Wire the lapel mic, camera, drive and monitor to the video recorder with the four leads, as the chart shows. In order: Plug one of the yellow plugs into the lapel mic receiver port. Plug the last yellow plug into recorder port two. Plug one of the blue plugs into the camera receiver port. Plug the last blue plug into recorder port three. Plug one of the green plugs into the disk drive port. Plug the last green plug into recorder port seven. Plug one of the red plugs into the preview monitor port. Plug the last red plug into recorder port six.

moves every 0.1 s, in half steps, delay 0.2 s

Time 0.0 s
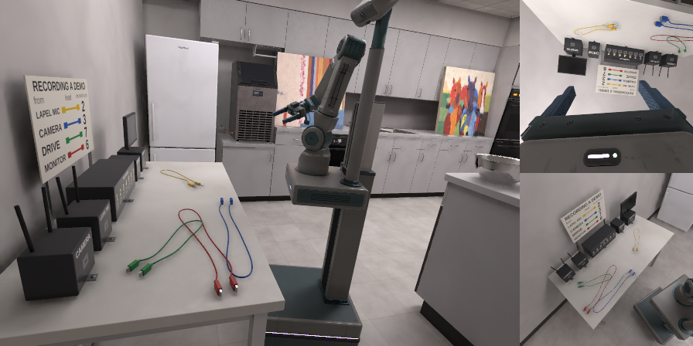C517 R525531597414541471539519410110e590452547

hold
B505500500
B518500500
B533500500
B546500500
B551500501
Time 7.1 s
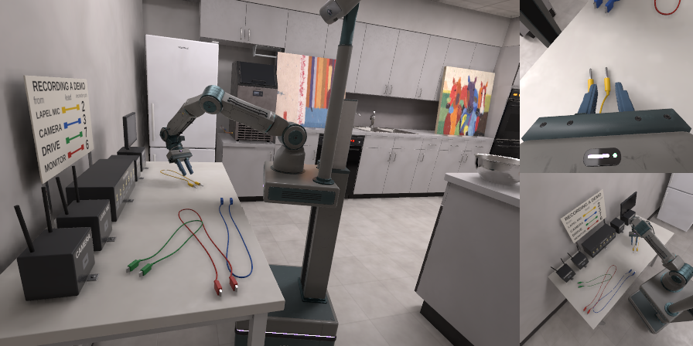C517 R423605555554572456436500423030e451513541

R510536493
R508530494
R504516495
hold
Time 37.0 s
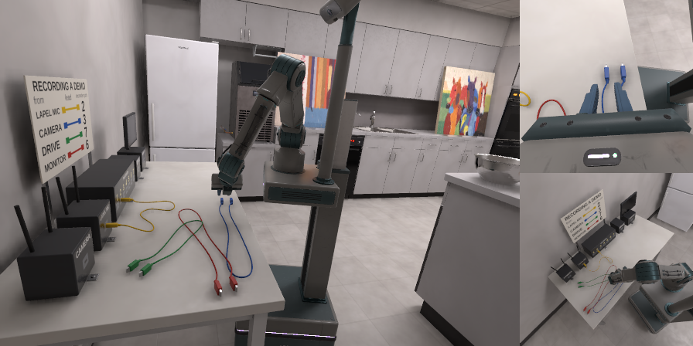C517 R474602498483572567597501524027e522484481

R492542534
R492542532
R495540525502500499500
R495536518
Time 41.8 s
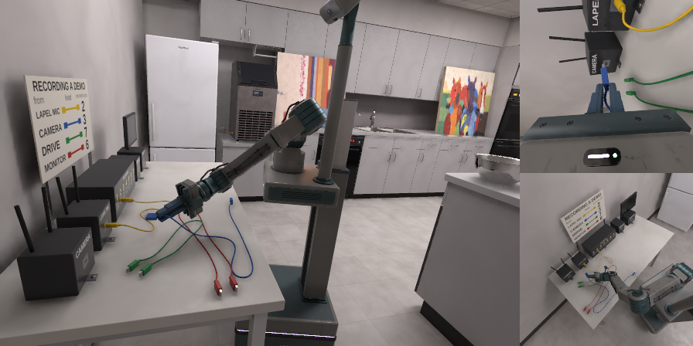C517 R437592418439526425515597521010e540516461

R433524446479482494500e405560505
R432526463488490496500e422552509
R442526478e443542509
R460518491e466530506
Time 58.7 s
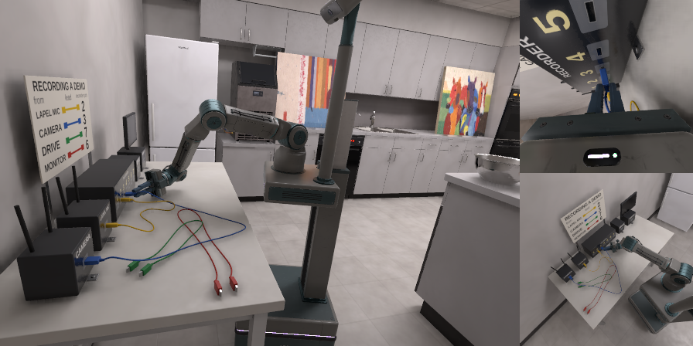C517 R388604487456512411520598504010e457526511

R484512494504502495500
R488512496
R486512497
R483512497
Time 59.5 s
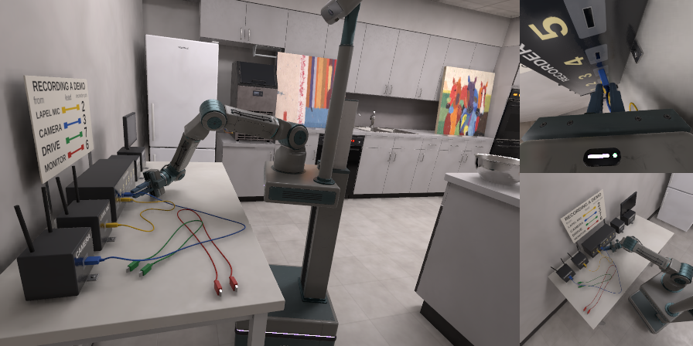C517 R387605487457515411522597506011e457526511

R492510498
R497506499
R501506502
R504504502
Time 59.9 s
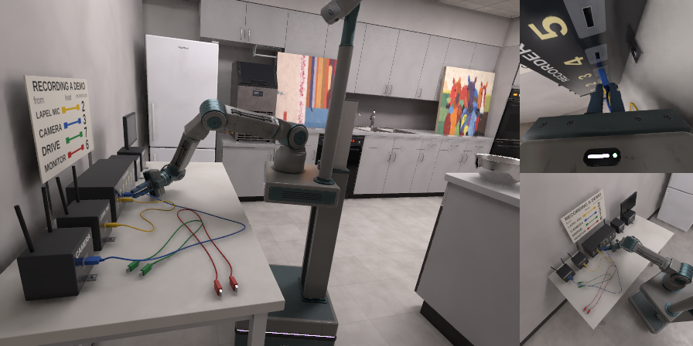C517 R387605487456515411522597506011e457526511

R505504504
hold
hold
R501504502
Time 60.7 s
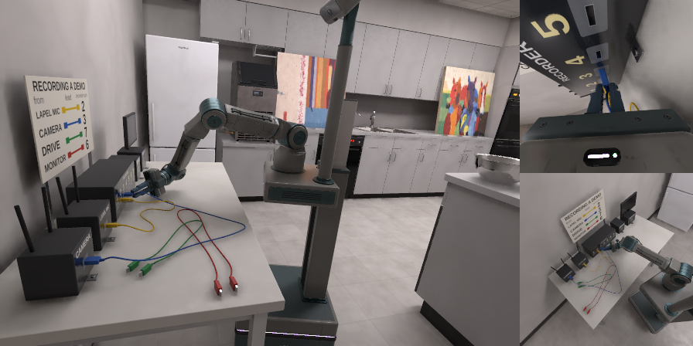C517 R387604487456516412522597506021e457524510

R501498504
R498498523
R500490543502500503500
R519466550509498511500e504472507
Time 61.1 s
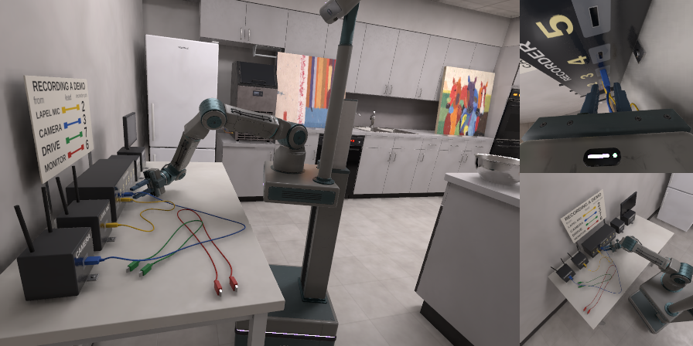C517 R387604487455515412521598506025e457525510

R543444539518494519500e522450486
R568442505527484526500e542440458
R583458473534476526500e556442439
R588480444536472522500e565454428
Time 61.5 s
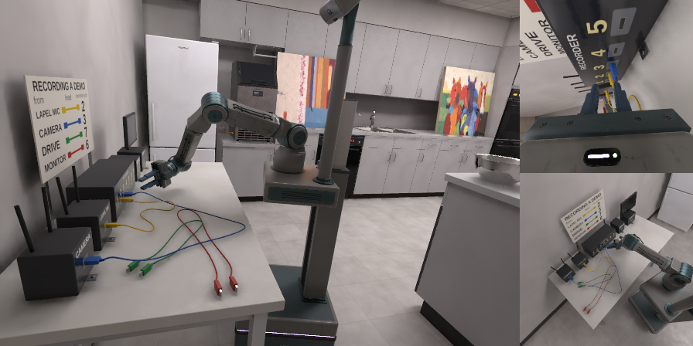C517 R393596496456519412511598516025e459519511

R587496428537468519503e572466424
R581504420538466521500e578474422
R576506416537466523500e583478426
R571506412534466526500e588480430
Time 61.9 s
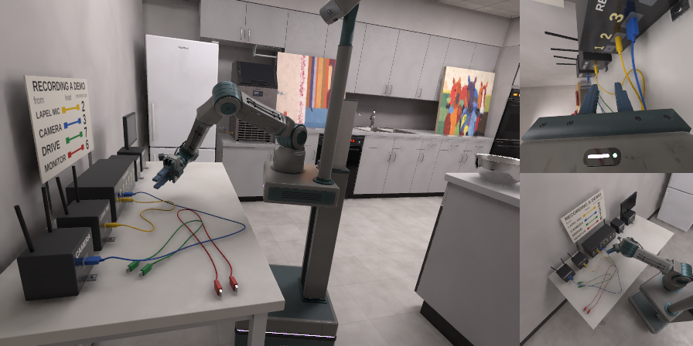C517 R411593484470537412489590541028e472509497

R566504411535466527500e594482435
R554504409534466530500e596490439
R548502406531464532500e595498444
R538502402529464536500e592504451
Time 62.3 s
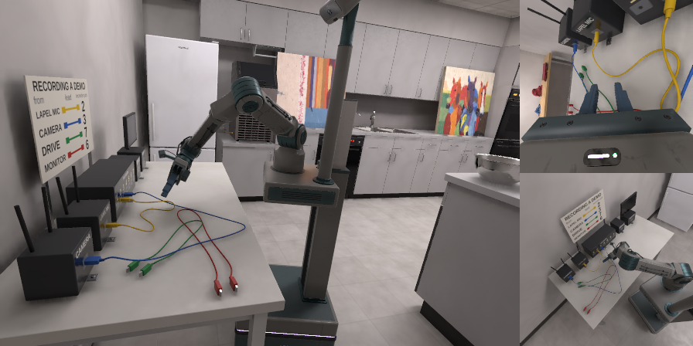C517 R426594466483555418460572557028e490504482

R530502401527466537500e588510456
R521500397524468539500e580518461
R514500395522466541500e570526465
R506498393519466540500e558536468
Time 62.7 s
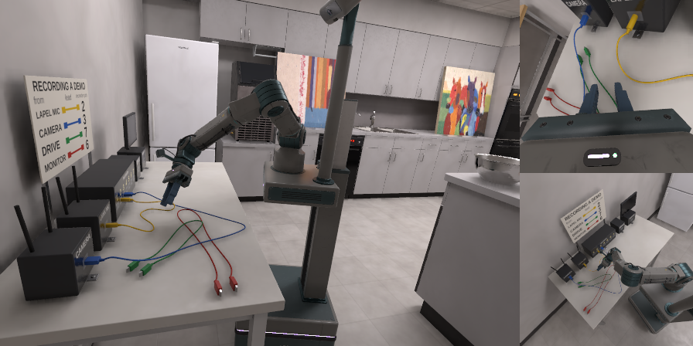C517 R434595444486567427429545555028e510505471

R498502393515468541500e546544472
R492510397512472540500e532548476
R488520407510476534500e516552480
R490530430504486521500e504548485
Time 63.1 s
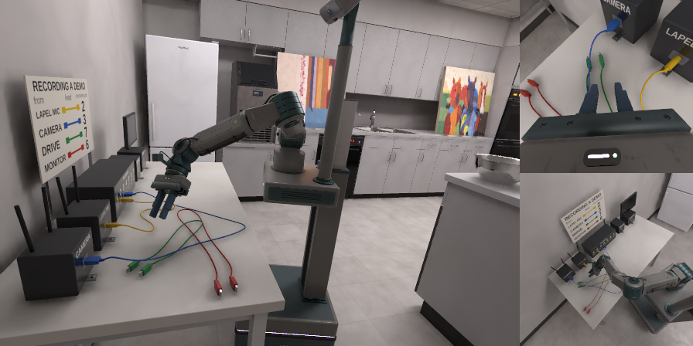C517 R435596419482572433407510536028e524515463

R491536458499494510500e493540490
R494524484499498503500e494526494
R496508498e499510498
hold
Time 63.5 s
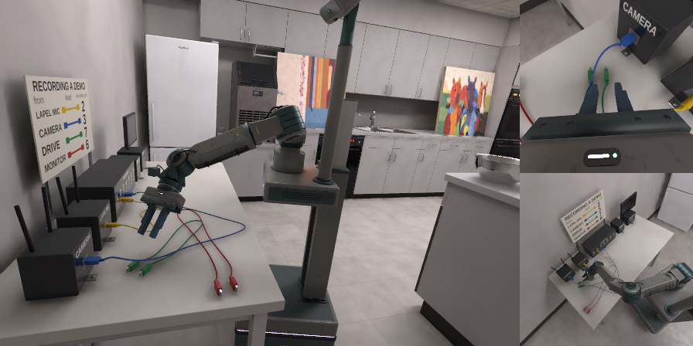C517 R433602408479572433404500529028e524522461

hold
R496522483
R491542465498500501500
R492554462
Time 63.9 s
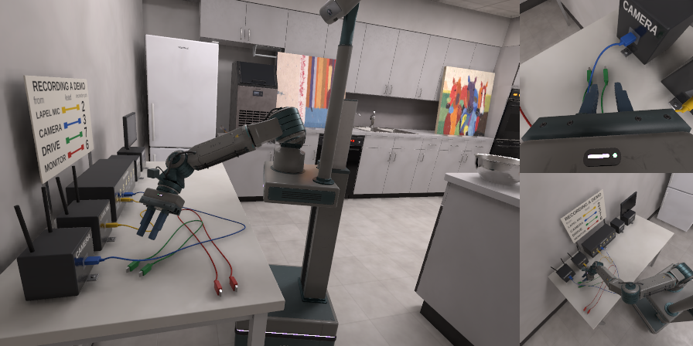C517 R433602408479572433404500529028e524524460

R493548471
R494540480
R496534486e489532498
R498520494e496522498
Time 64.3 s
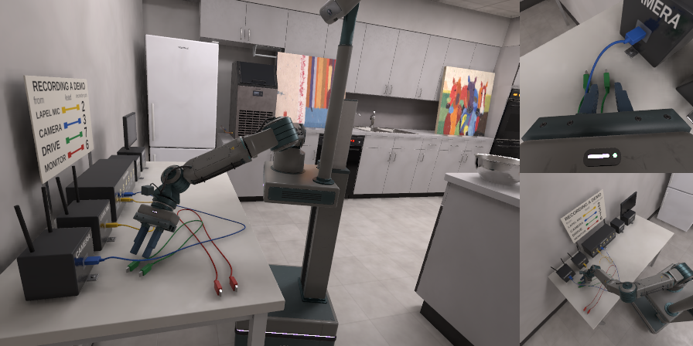C517 R431613401479571433404500529028e520531460

hold
hold
R498500501500500500472
hold
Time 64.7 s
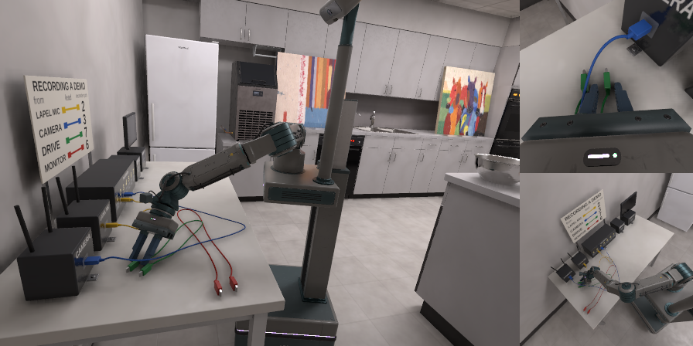C517 R431616400479571433404500529028e519535459

hold
hold
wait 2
Re488486503
Re472460512
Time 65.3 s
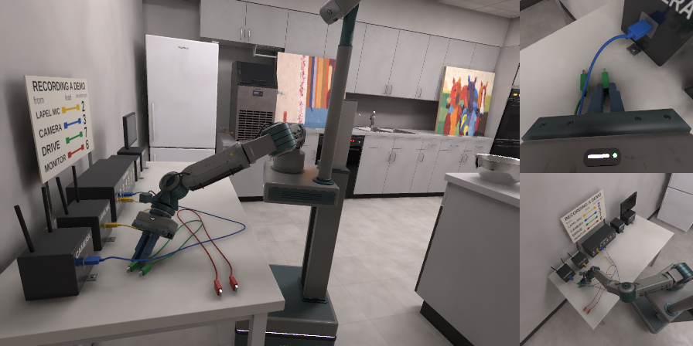C517 R431616400479571433404500529010e519535459

R498502501e458444520
Re450442526
R499502503e449446529
Re449452532
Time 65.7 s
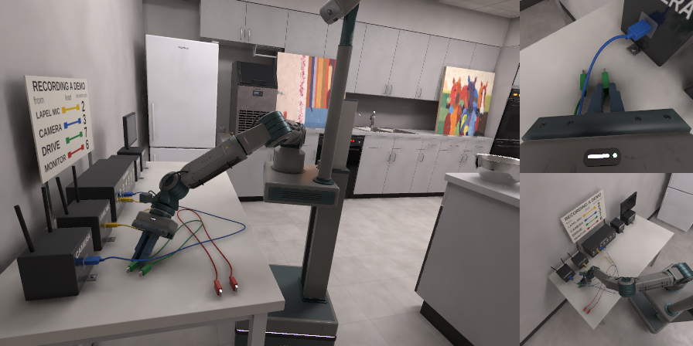C517 R431616399479571433404500529010e514528462

R498502504e447458535
Re443464538
Re443468540
R498504504e444474542
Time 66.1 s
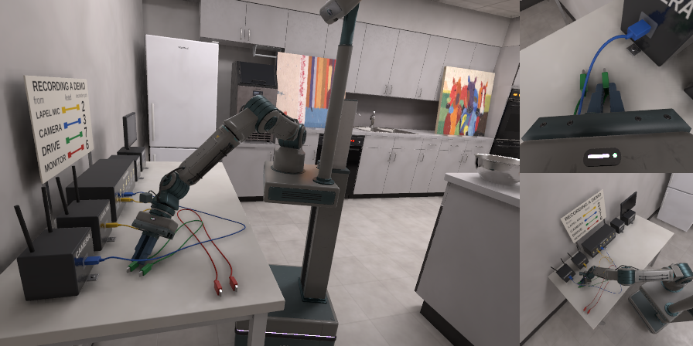C517 R431616399479571433404500529010e503518468

Re444482542
Re443486545
Re443492545
R498506504e444498547
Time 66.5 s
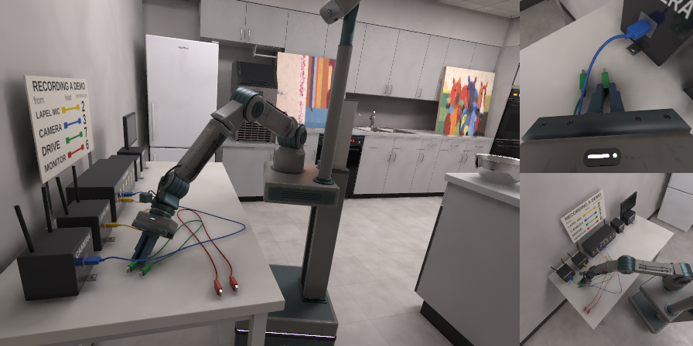C517 R431616399479571432404500529010e491512477

Re444504547
Re451506545
Re454510540
Re459514537
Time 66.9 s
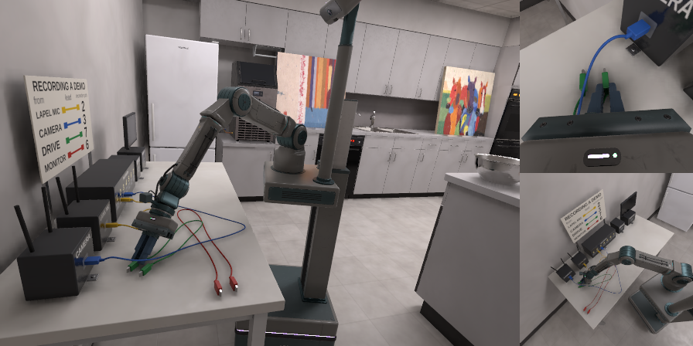C517 R431616399479571432404500529010e480510487

Re468514531
R501508504e473514525
hold
hold
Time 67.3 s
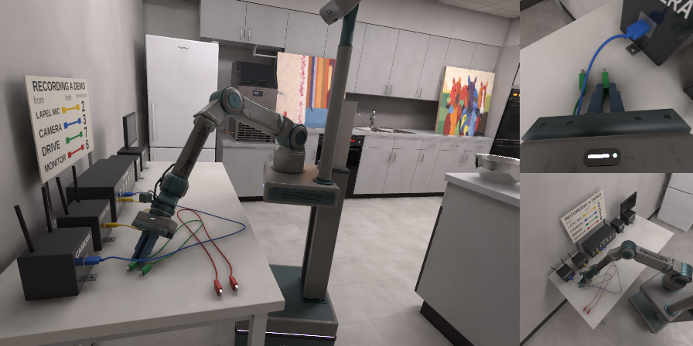C517 R431616399479570432404500529010e472512495

R502508503503500498500e486510512
Re482512517
hold
hold
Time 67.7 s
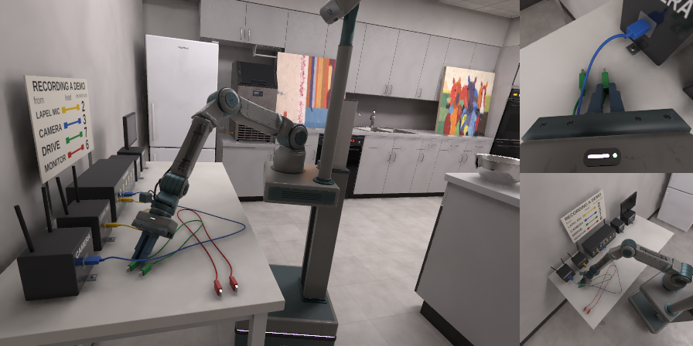C517 R431616399479571433404500529010e469513498

R511504527502500499500e496486515
R517498551e497468524
R518486563
R518468555
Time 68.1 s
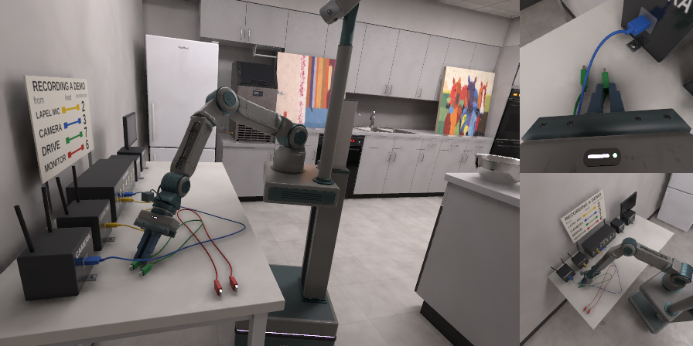C517 R432615403479571433404500529010e467513500

R512442540
R504422528500502500500
R496418537503506505500
R488428558506510513500
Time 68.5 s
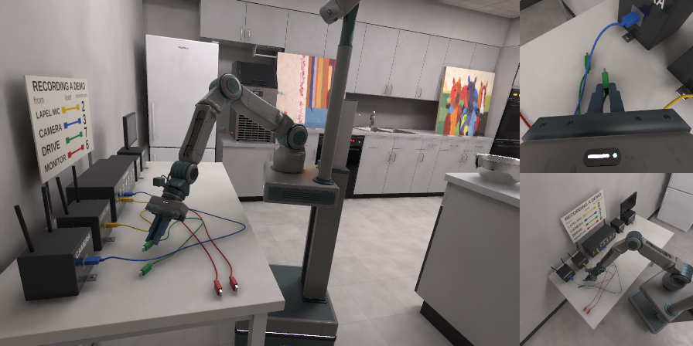C517 R435606413479571433404499530010e469501507

R479452581512514521500
R468476600515518526500
R461490608517522529500
R460496613520522530500
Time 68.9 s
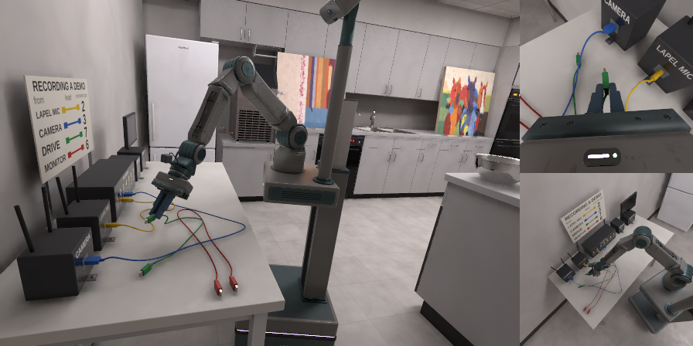C517 R432594427466572439408487537010e480484509

R461498615523522531500
R461498615523524531500
R461498615524522529500
R463500614526522528500
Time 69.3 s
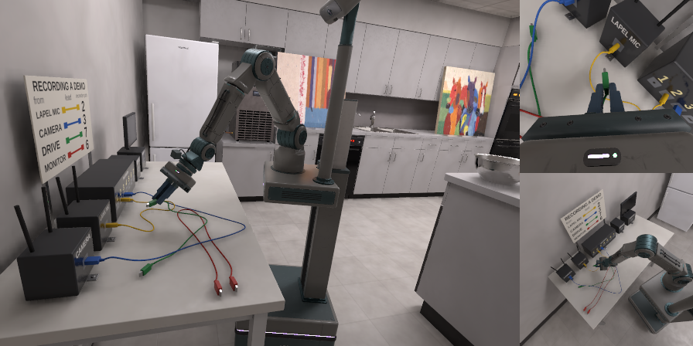C517 R423593452442569457420462547010e497478500

R462500616528522527500
R464498615527522526500
R464498615528520524500
R465498617530520523500
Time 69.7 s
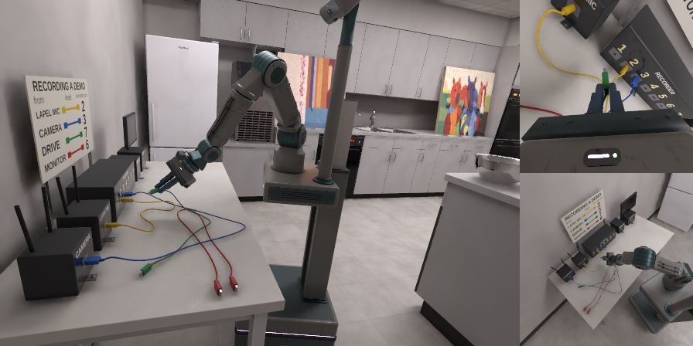C517 R415593476424562480437439549010e507482488

R467498616532520522500
R467498616532520519500
R467498616532520519500
R467498616534520518500
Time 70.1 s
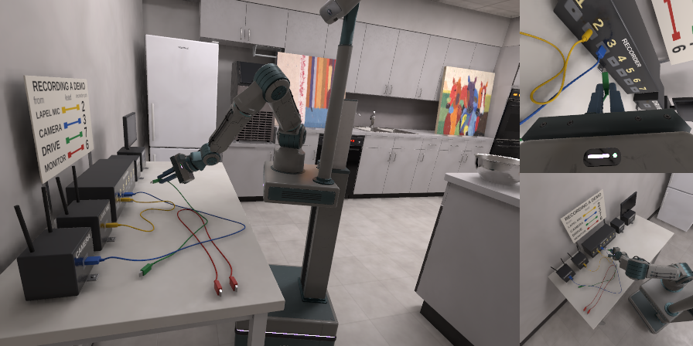C517 R408593501414551504455421541010e510493478

R468498615534518516500
R470498614533518514500
R468498615535518513500
R465498610534516511500
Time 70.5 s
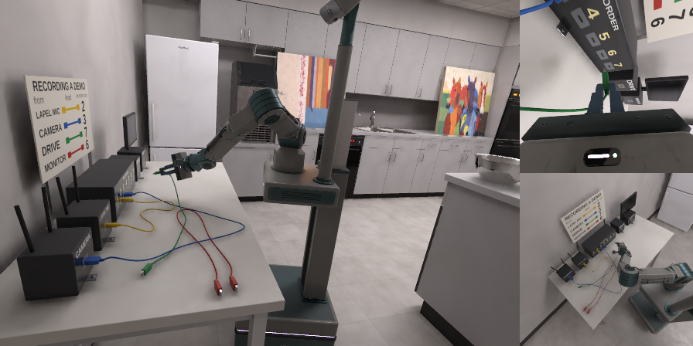C517 R401592526411536526470408526010e507512469

R457504601533516509500
R446510589532514508500
R434520563525512505500
R426526537517508503500
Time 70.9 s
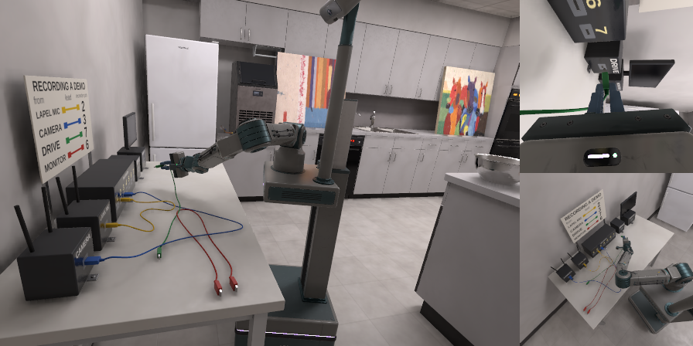C517 R393592549413521544479402505010e499535467

R431526512510504501500
R446524495
R470514491
hold
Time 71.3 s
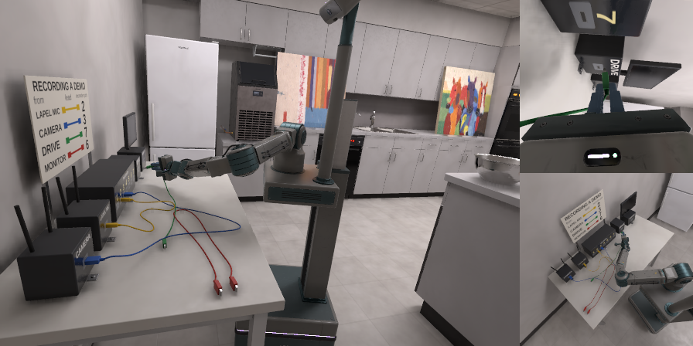C517 R378597555415514551481402496010e491558471

hold
hold
R493508519501500502500
R485514539
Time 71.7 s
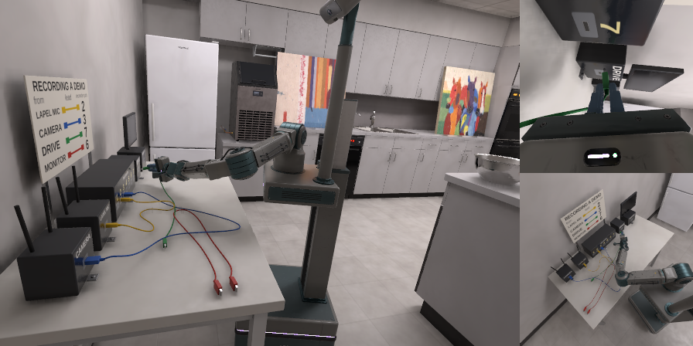C517 R376598555415514551481402496010e490562473

R481518551
R483516550
R482514545
R481512539
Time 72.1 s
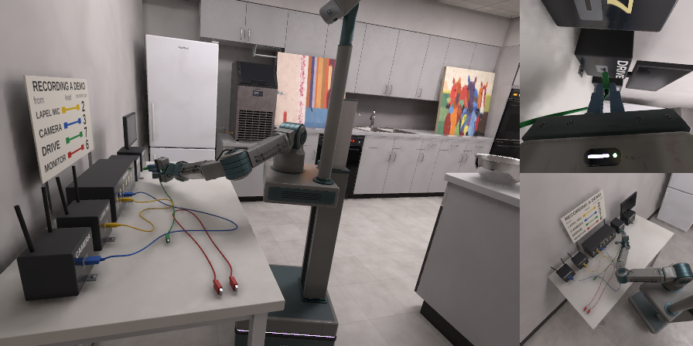C517 R373601563415513551482402495010e485564477

R479510526
R479506512
hold
hold
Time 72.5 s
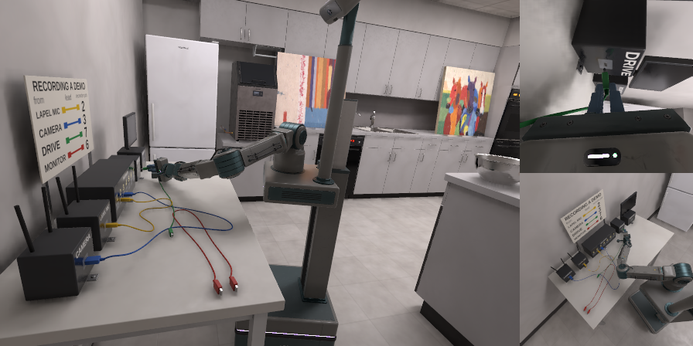C517 R368604570415513551482402495010e478565483

R500498500
hold
hold
hold
R500500500501502502500
